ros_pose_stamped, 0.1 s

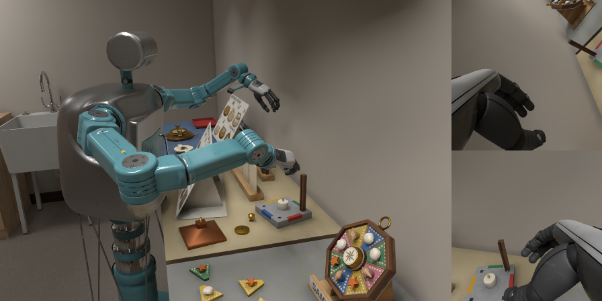R 566 -140 252, -18 68 -71, 97 25 -1, 52, tips 16 13 124, 21 80 125, 4 80 125. L 543 353 334, 44 10 -89, -64 73 -23, 33, tips 15 -23 124, 21 -71 125, 4 -71 126. Base. Camera 566 -1136 648, -14 94 -32, 99 14 -4
right_pose: {position: {x: 0.5664, y: -0.1399, z: 0.2520}, orientation: {x: -0.565, y: -0.731, z: -0.232, w: 0.305}}
right_gripper: {position: 0.0522}
right_thumb: {thumb_x: 0.0156, thumb_y: 0.0130, thumb_z: 0.1244}
right_index: {index_x: 0.0213, index_y: 0.0799, index_z: 0.1253}
right_middle: {middle_x: 0.0036, middle_y: 0.0805, middle_z: 0.1249}
left_pose: {position: {x: 0.5434, y: 0.3525, z: 0.3341}, orientation: {x: -0.365, y: 0.902, z: -0.038, w: 0.227}}
left_gripper: {position: 0.0331}
left_thumb: {thumb_x: 0.0151, thumb_y: -0.0229, thumb_z: 0.1242}
left_index: {index_x: 0.0213, index_y: -0.0710, index_z: 0.1255}
left_middle: {middle_x: 0.0043, middle_y: -0.0711, middle_z: 0.1255}
base: {forward: 0.0000, left: 0.0000, turn_left: 0.000}

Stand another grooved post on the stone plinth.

right_pose: {position: {x: 0.5664, y: -0.1401, z: 0.2519}, orientation: {x: -0.565, y: -0.731, z: -0.231, w: 0.305}}
right_gripper: {position: 0.0524}
right_thumb: {thumb_x: 0.0155, thumb_y: 0.0124, thumb_z: 0.1244}
right_index: {index_x: 0.0213, index_y: 0.0801, index_z: 0.1253}
left_pose: {position: {x: 0.5138, y: 0.3674, z: 0.3308}, orientation: {x: -0.242, y: 0.912, z: 0.031, w: 0.330}}
left_gripper: {position: 0.0335}
left_thumb: {thumb_x: 0.0153, thumb_y: -0.0226, thumb_z: 0.1243}
left_index: {index_x: 0.0212, index_y: -0.0712, index_z: 0.1257}
left_middle: {middle_x: 0.0043, middle_y: -0.0710, middle_z: 0.1254}
